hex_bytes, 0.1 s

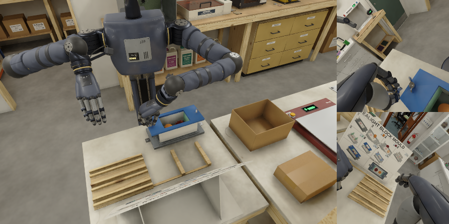R -267 492 574, 1 100 0, 36 0 -93, 96, tips 15 -22 117, 21 117 118, 4 117 119, -12 117 115, -28 113 96. L -100 626 634, 0 100 -1, 100 0 -2, 8, tips 14 -35 124, 24 -57 126, 6 -58 125, -10 -41 58, -21 -41 53. Base. Camera 774, -3 67 74, 100 4 0

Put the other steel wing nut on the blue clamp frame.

8008008008008008000008008008008008008008008008008008008008008008008B69087A0800803931FFF800800800800800800800800800800800800800800800800800800
